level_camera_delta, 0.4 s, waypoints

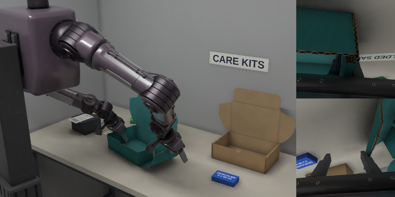R 103 747 1408, 35 85 39, -62 -10 78, 69. L -141 810 1713, 38 86 33, -62 -2 78, 20. Base. Camera 832, -1 33 94, 100 3 0

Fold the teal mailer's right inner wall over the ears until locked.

R439476578493499495501 L499513502502500499500 B500500500
